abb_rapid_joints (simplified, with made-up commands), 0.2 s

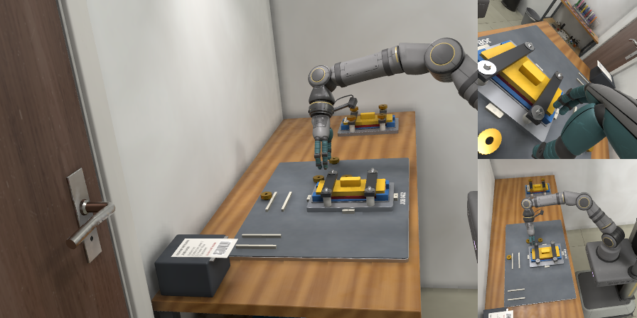R joints 49 47 45 66 5 83 -100, 515 -94 847, 0 0 -100, 8 100 0, 57, tips 13 6 104, 20 76 105, 5 75 105. Torso joints 389. Base. Camera 285 1287 1338, 30 -90 -31, -95 -27 -14
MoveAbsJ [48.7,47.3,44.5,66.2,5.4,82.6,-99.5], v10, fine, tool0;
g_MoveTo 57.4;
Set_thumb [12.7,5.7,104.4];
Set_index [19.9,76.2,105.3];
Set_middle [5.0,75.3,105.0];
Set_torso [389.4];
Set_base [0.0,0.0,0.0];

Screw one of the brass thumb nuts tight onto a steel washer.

MoveAbsJ [46.6,51.1,43.1,59.0,4.2,85.4,-99.1], v150, fine, tool0;
g_MoveTo 40.6;
Set_thumb [12.7,12.7,104.4];
Set_index [19.9,65.2,105.3];
Set_middle [5.0,64.3,105.0];
Set_base [-0.1,-0.1,0.0];
